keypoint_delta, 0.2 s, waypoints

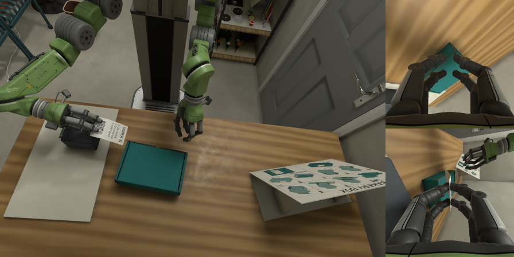R -250 660 312, 94 33 -13, 32 -94 -8, 0, tips 19 -4 146, 18 6 146, -18 7 146, -18 -4 146. L 68 666 301, -2 93 -38, 60 -29 -75, 11, tips 18 14 147, 18 -14 147, -18 -14 146, -18 14 146. Base. Camera 1637, 12 89 44, 99 -13 0

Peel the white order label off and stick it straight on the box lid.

R533480502478534480485529473t500516492i500475485m500478488r500523487 L499499501t500500500i500500500m500500500r500500500 B500500500
